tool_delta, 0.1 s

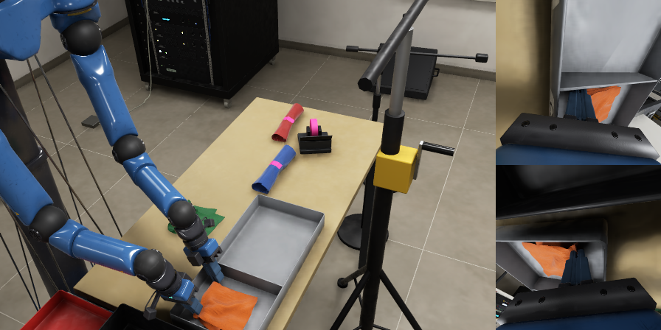R -208 1134 866, 39 91 11, -84 31 45, 2. L -154 1137 973, 37 90 -24, 79 -43 -43, 2. Base. Camera 1165, -4 60 80, 100 6 0

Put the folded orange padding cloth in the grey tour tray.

R500500500499500500498 L500500500501500500498 B500500500
